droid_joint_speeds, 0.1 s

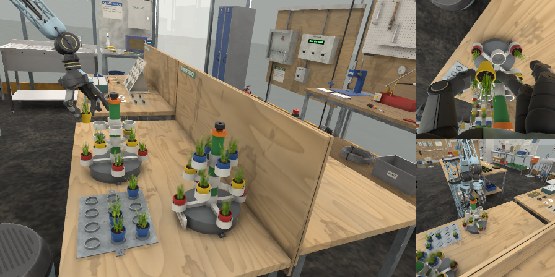R joints 13 4 -12 136 -22 32 -23, 453 -242 1025, 8 -27 -96, 96 29 0, 41, tips 0 -33 176, 30 100 173, 0 31 178, -30 100 173. Torso joints 476. Camera -15 -1368 1408, 69 62 -37, 69 -72 10

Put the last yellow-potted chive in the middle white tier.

[-0.01, 0.34, 0.03, -0.11, -0.03, -0.31, -0.17, 0.83, 0.000, 0.000, 0.000, 0.000, 0.000, 0.000, 0.000, 0.000, 0.000, 0.000, 0.000, 0.000, 0.000]
